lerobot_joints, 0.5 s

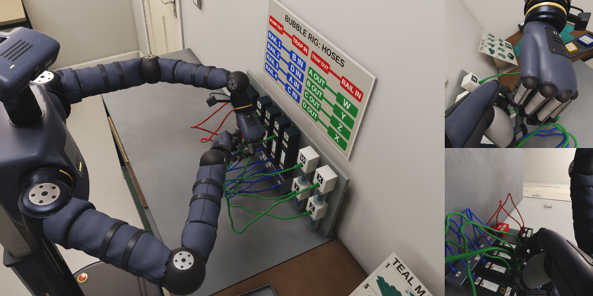R joints 82 45 -87 109 69 -29 -49, 586 -37 280, 78 18 -61, -23 97 0, 11, tips 15 28 124, 15 66 125, 6 43 74, -10 40 66, -22 39 59. L joints 85 14 -78 61 105 -69 -32, 608 -34 269, -12 -3 -99, -23 97 0, 0, tips 18 -36 106, 19 -56 107, 7 -45 63, -11 -43 56, -22 -42 51. Torso joints 791. Base. Camera 273 -830 1157, 22 67 -71, 95 -31 0
{"right_j1.pos": 82.0, "right_j2.pos": 44.6, "right_j3.pos": -87.4, "right_j4.pos": 109.3, "right_j5.pos": 69.0, "right_j6.pos": -29.2, "right_j7.pos": -48.7, "right_grip.pos": 12, "right_thumb_x.pos": 14.8, "right_thumb_y.pos": 28.1, "right_thumb_z.pos": 124.3, "right_index_x.pos": 15.4, "right_index_y.pos": 65.6, "right_index_z.pos": 125.2, "right_middle_x.pos": 6.4, "right_middle_y.pos": 43.4, "right_middle_z.pos": 74.1, "right_ring_x.pos": -9.8, "right_ring_y.pos": 39.9, "right_ring_z.pos": 65.9, "right_little_x.pos": -21.6, "right_little_y.pos": 39.3, "right_little_z.pos": 59.3, "left_j1.pos": 84.7, "left_j2.pos": 13.9, "left_j3.pos": -77.7, "left_j4.pos": 61.3, "left_j5.pos": 104.9, "left_j6.pos": -68.5, "left_j7.pos": -31.5, "left_grip.pos": 0, "left_thumb_x.pos": 18.2, "left_thumb_y.pos": -36.0, "left_thumb_z.pos": 105.9, "left_index_x.pos": 18.8, "left_index_y.pos": -55.8, "left_index_z.pos": 107.4, "left_middle_x.pos": 6.5, "left_middle_y.pos": -45.3, "left_middle_z.pos": 63.1, "left_ring_x.pos": -10.5, "left_ring_y.pos": -43.1, "left_ring_z.pos": 56.2, "left_little_x.pos": -22.0, "left_little_y.pos": -42.0, "left_little_z.pos": 50.6, "t1.pos": 791.5, "forward.pos": 0.0, "left.pos": 0.0, "turn_left.pos": 0.0}

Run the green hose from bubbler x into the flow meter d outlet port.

{"right_j1.pos": 82.1, "right_j2.pos": 44.7, "right_j3.pos": -87.3, "right_j4.pos": 109.4, "right_j5.pos": 69.0, "right_j6.pos": -29.2, "right_j7.pos": -48.7, "right_grip.pos": 1, "right_thumb_x.pos": 14.9, "right_thumb_y.pos": 35.7, "right_thumb_z.pos": 124.3, "right_index_x.pos": 15.5, "right_index_y.pos": 58.7, "right_index_z.pos": 125.3, "right_middle_x.pos": 6.3, "right_middle_y.pos": 43.9, "right_middle_z.pos": 74.4, "right_ring_x.pos": -9.8, "right_ring_y.pos": 40.0, "right_ring_z.pos": 65.7, "right_little_x.pos": -21.4, "right_little_y.pos": 39.3, "right_little_z.pos": 59.3, "left_j1.pos": 84.6, "left_j2.pos": 13.9, "left_j3.pos": -77.7, "left_j4.pos": 61.2, "left_j5.pos": 104.9, "left_j6.pos": -68.6, "left_j7.pos": -31.6, "left_grip.pos": 0, "left_thumb_x.pos": 20.0, "left_thumb_y.pos": -50.0, "left_thumb_z.pos": 98.7, "left_index_x.pos": 21.7, "left_index_y.pos": -41.9, "left_index_z.pos": 98.1, "left_middle_x.pos": 6.5, "left_middle_y.pos": -44.9, "left_middle_z.pos": 63.5, "left_ring_x.pos": -10.8, "left_ring_y.pos": -43.3, "left_ring_z.pos": 56.1, "left_little_x.pos": -21.7, "left_little_y.pos": -41.6, "left_little_z.pos": 50.9, "t1.pos": 791.5, "forward.pos": 0.0, "left.pos": 0.0, "turn_left.pos": 0.0}
